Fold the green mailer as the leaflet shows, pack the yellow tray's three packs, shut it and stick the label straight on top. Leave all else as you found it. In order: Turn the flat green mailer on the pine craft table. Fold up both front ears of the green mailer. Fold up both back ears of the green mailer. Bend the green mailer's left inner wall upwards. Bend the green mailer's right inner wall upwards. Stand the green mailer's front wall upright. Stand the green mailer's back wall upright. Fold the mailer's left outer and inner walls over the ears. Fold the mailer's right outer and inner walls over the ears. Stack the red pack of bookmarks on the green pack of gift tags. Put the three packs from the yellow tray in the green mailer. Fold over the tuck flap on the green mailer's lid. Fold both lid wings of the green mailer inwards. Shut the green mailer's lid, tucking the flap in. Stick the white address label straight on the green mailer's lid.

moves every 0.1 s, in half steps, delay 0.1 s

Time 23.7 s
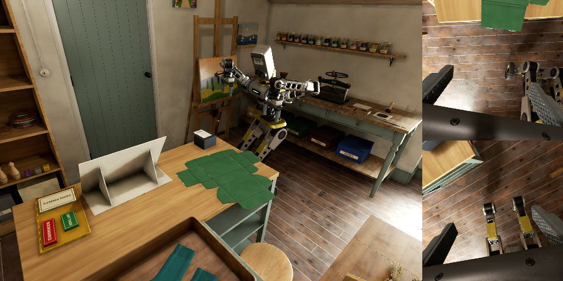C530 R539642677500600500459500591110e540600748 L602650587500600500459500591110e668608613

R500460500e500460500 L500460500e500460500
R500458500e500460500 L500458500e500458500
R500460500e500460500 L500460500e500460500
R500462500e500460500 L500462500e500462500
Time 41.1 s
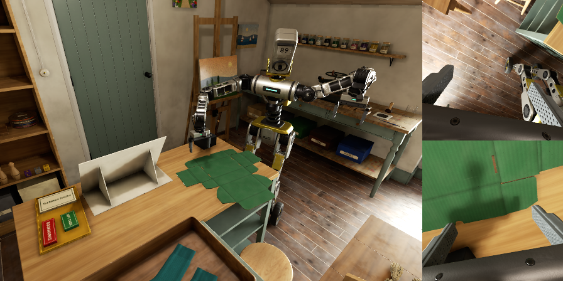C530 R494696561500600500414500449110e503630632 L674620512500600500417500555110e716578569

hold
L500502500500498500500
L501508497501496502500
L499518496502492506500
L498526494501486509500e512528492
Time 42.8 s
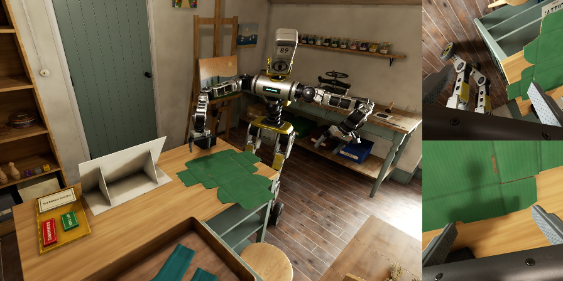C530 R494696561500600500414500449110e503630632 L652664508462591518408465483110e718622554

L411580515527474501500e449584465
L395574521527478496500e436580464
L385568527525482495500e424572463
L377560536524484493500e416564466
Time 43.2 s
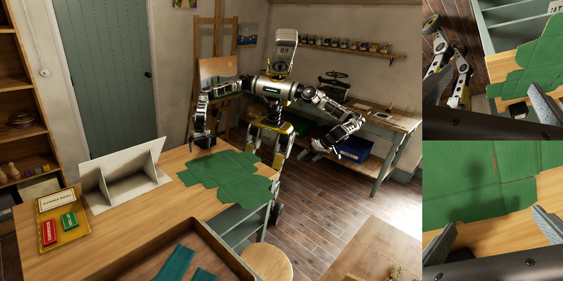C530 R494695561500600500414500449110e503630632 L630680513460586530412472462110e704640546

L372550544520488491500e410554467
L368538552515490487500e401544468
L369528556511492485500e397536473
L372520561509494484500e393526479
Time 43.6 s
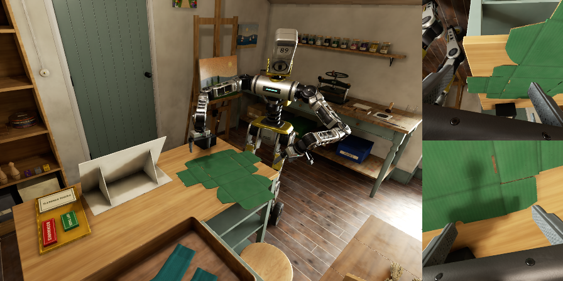C530 R494696561500600500414500449110e503630632 L605688522464585538413484453110e688648541

L378514566504496485500e392516484
L385506569499498484500e396506489
L394500568494498485500e396498493
L404496565491498484500e402490499
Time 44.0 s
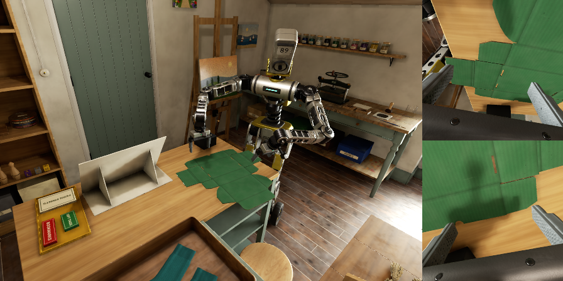C530 R494696561500600500414500449110e503630632 L577691538475589538413497450110e659652537

L417496559487498485500e407484503
L431498547481500484500e414478505
L444498536479500483500e421476508
L455496526477500484500e429472510
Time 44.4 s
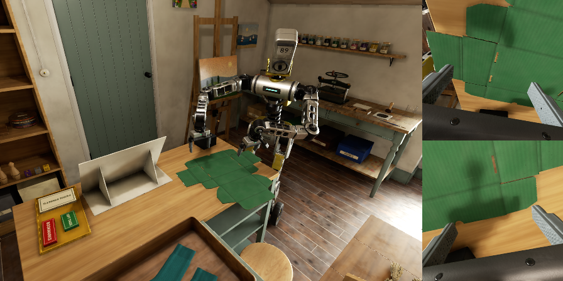C530 R494696561500600500414500449110e503630632 L561690549487596526414502450110e639647538

L464496518475500485500e437472511
L471494510475500488500e447472512
L477494506478500489500
L482494502480498492500
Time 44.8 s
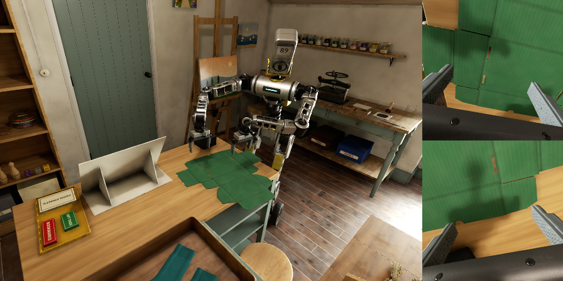C530 R494695561500600500414500449110e503630632 L554689552497600509414502449110e627641541

L487494502484498494500
L491494501491500497500
L496496501494500499500
L498500501
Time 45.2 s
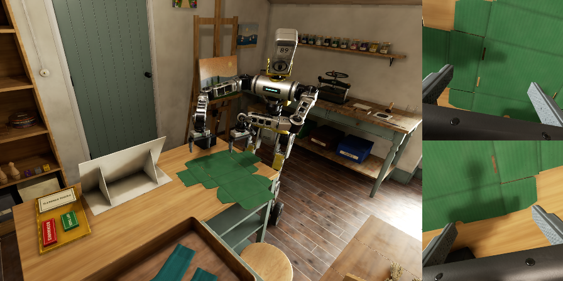C530 R494696561500600500414500449110e503630632 L552688552500600500414500448110e623639542

hold
hold
R500504500500500500484 L500506500500500500486
R501526502 L500534500
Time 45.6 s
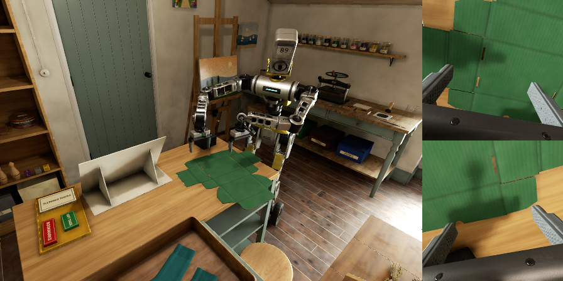C530 R494696561500600500414500449094e503630632 L552689552500600500414500448099e623639542

R501552502500500500485 L501564502500500500484
R501564502 L501580502e502528511
R500564500498500501496 L503582501500500500493
R500558500 L503578501
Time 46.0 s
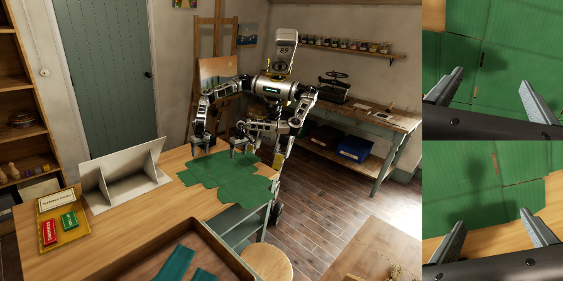C530 R494708561500600500414500449075e505636630 L552704552500600500414500448076e624645545

R501552502 L501572502
R500540500 L500558500
R500530500 L500542500
R500516500 L500522500
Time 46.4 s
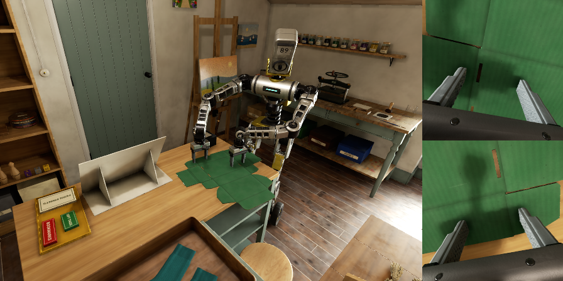C530 R494717561500600500414500449075e507641629 L552717552500600500414500449076e624651548

L500508500
hold
hold
R512504507500508500500 L509506492502508499500
R525504512500514500500 L518506483502516499500
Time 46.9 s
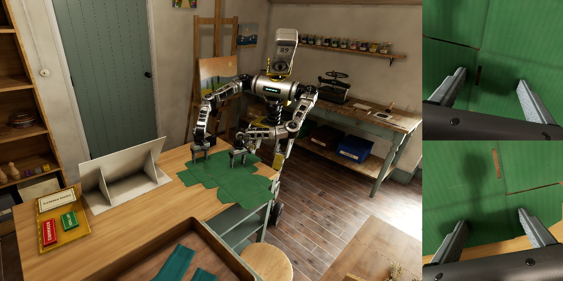C530 R494717561500600500414500449075e507641629 L552717552500600500414500449076e623651548

R536504517500520500500 L526506475500520500500
R540504519500524500500 L530506470499522498500
R544504521500526500500 L532506466499526498500
R549506522502528499500 L532506461500528500500
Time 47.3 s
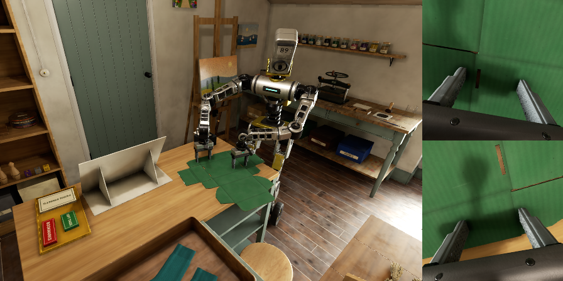C530 R502717565500600499407499463075e505641635 L557717547500600500407500463076e629651545

R554506522502530499500 L531506460500530500500e527488479
R560506520500532500500 L531506457499532498500
R562504520500534500500 L530506455499534498500
R567506520500536500500 L527506455500536500500
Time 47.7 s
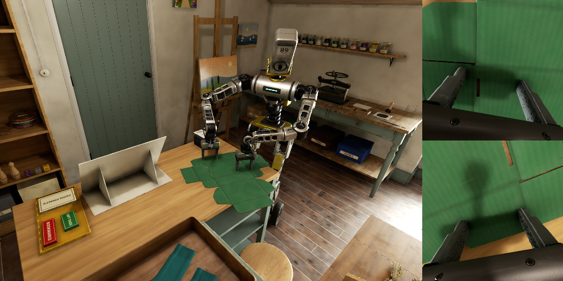C530 R513717569500600500401500485075e504643638 L563717539500600500401500485076e634648541

R567506517500536500500 L523506455500536500500
R567506517500536500500e504510499 L521506456499536498500
R565506514500536500500e505508494 L515506458500536500500
R564506512500536500500 L512506460500536500500
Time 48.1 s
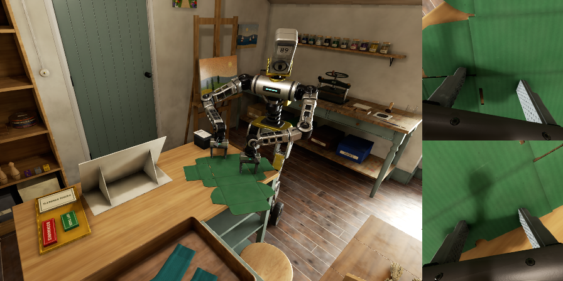C530 R527717573500600499401500512075e504645639 L567717531500600500401500512076e637646538

R561506511502534499500 L505506465500534500500
R556506510502532499500 L501506473500532500500
R534506508502520499500 L499506484500520500500
L500506493
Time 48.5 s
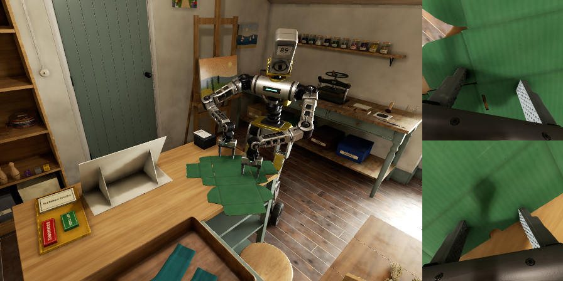C530 R539717575500600499406500535075e506648638 L568717525500600500406500535076e637645538

hold
hold
R497476499 L502472503
R489448498500496500500 L504442517500496500500
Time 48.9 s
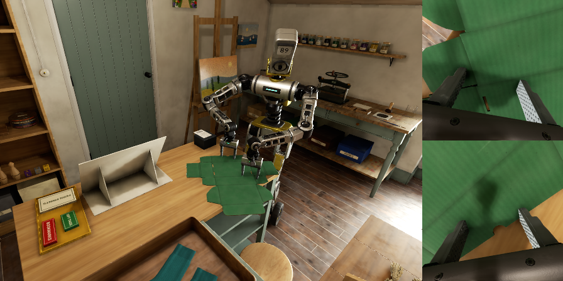C530 R540716576500600500407500536075e506647638 L569716525501600500407500536076e638645538

R464446490500488500500 L508444543499488503500e524476481
R445468487501482497500 L516472569499482503500
R434486485499478496500 L519492581501478502500
R432496486499476498500 L519498584501478502500
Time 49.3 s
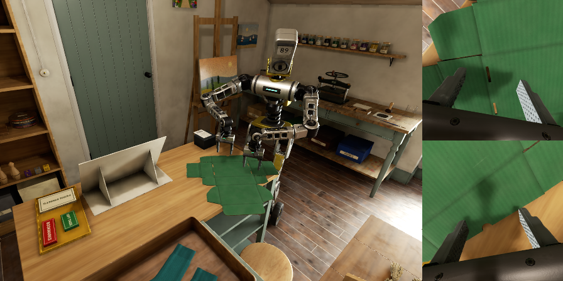C530 R530708573502600500403502525075e503642640 L572708538499600500403499525076e644643535

R431498484499476498500 L520498583501478502500
R433500483501476497500 L520500583502478503500
R434500485501476497500 L520500583502478503500
R435500486499478498500 L519500584499478503500
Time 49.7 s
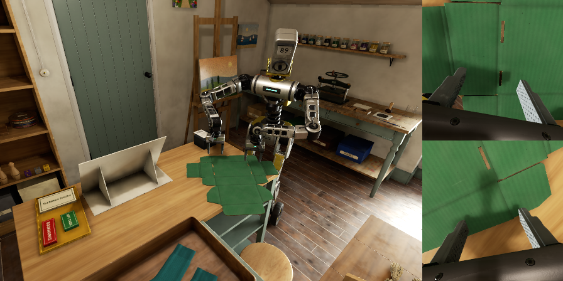C530 R515708570504600500400504507075e502640640 L576707556496600500400496509076e647647536

R435504486499478498500 L520500583499478503500e497518509
R439514486499478498500 L518506580501478502500e495520511
R459530489499484498500 L515526560501484502500
R479542495 L509546538501490502500
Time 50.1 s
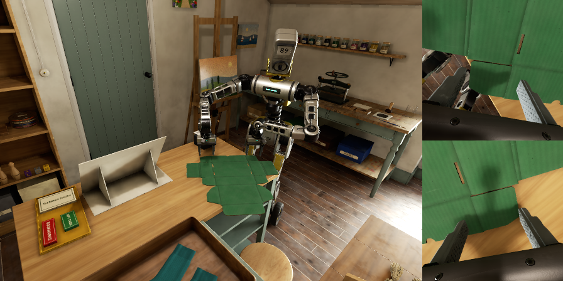C530 R503711567506600500400506492075e503640637 L580710572494600499400494494076e647652539

R493542500500498500500 L505548518
R499532498 L502536506
R500518500 L500520500
hold
